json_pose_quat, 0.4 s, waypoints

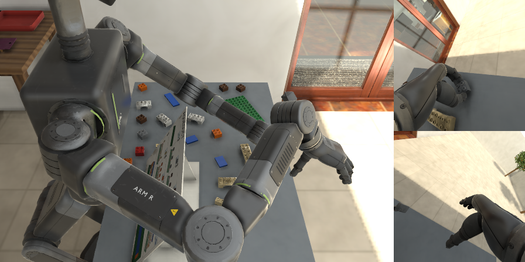R 568 -148 1046, 0 0 -100, 100 0 0, 96, tips 15 -12 123, 21 106 124, 4 106 125, -13 107 122, -28 104 102. L 558 117 784, 0 0 -100, -76 -65 0, 26, tips 15 -27 124, 23 -68 125, 6 -68 125, -10 -40 61, -21 -39 55. Base. Camera 258 -676 1688, 1 73 -69, 100 -1 0
{"right": {"position": [0.568, -0.148, 1.046], "rotation": [0.001, 0.706, 0.708, 0.000], "gripper": 0.096, "thumb": [0.015, -0.012, 0.123], "index": [0.021, 0.106, 0.124], "middle": [0.004, 0.106, 0.125], "ring": [-0.013, 0.107, 0.122], "little": [-0.028, 0.104, 0.102]}, "left": {"position": [0.558, 0.117, 0.784], "rotation": [0.002, -0.907, 0.420, 0.002], "gripper": 0.026, "thumb": [0.015, -0.027, 0.124], "index": [0.023, -0.068, 0.125], "middle": [0.006, -0.068, 0.125], "ring": [-0.010, -0.040, 0.061], "little": [-0.021, -0.039, 0.055]}, "base": [0.000, 0.000, 0.000]}

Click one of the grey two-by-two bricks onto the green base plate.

{"right": {"rotation": [0.000, 0.707, 0.707, -0.001]}, "left": {"position": [0.551, 0.164, 0.824], "rotation": [0.001, -0.905, 0.426, 0.002], "gripper": 0.012, "thumb": [0.018, -0.056, 0.113], "index": [0.022, -0.052, 0.120], "middle": [0.005, -0.052, 0.119], "ring": [-0.010, -0.040, 0.058], "little": [-0.021, -0.040, 0.052]}, "base": [0.001, 0.000, -0.001]}
